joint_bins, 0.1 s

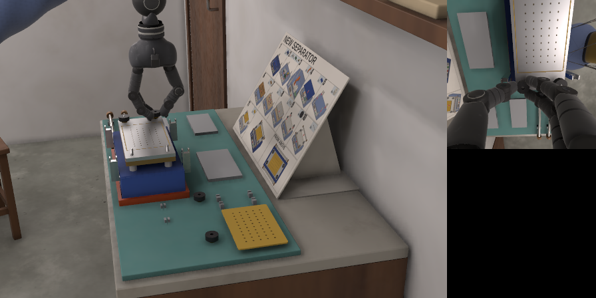R joints 121 10 -104 105 -74 28 8, 655 122 134, 0 0 -100, -100 6 0, 13, tips 0 -18 176, 15 16 177, -15 17 178. Torso joints 524. Base. Camera 577 -1286 650, 15 90 -41, 98 -18 -2

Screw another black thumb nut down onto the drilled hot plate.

125 129 132 128 124 126 164 1 128 128 128 128 128 128 128 128 128 128 128 128 128
